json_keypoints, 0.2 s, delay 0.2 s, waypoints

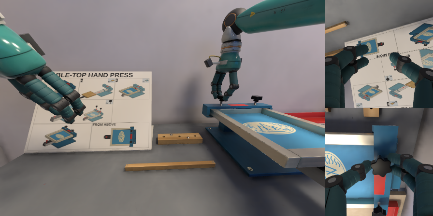R 596 -255 995, 1 1 -100, 100 7 1, 26, tips 0 -19 145, 12 22 146, -12 26 146. L 431 193 996, 46 -11 -88, 36 93 7, 34, tips 0 26 145, 12 -25 146, -12 -25 146. Base. Camera 201 -5 1070, 96 -5 -29, -5 -100 0
{"right": {"points": [594.9, -256.2, 1115.2, 572.9, -256.8, 995.1, 618.3, -253.4, 995.4], "thumb": [0.0, -18.9, 144.7], "index": [11.5, 21.9, 146.2], "middle": [-11.5, 25.6, 146.3]}, "left": {"points": [376.7, 206.7, 1102.3, 441.1, 218.0, 998.2, 421.5, 168.0, 994.5], "thumb": [0.0, 26.4, 145.2], "index": [11.5, -24.7, 146.4], "middle": [-11.5, -24.6, 146.3]}, "base": [0.0, 0.0, 0.000]}

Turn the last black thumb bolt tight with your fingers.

{"right": {"points": [595.7, -254.1, 1115.2, 585.8, -240.8, 995.3, 605.6, -265.4, 995.1], "thumb": [0.0, 10.5, 129.1], "index": [11.5, -2.6, 136.3], "middle": [-11.5, 0.0, 137.4]}, "left": {"points": [376.4, 204.9, 1103.1, 439.7, 217.1, 998.4, 420.8, 167.1, 994.9], "thumb": [0.0, 25.6, 145.1], "index": [11.5, -24.4, 146.3], "middle": [-11.5, -24.3, 146.2]}, "base": [0.2, 0.2, 0.000]}
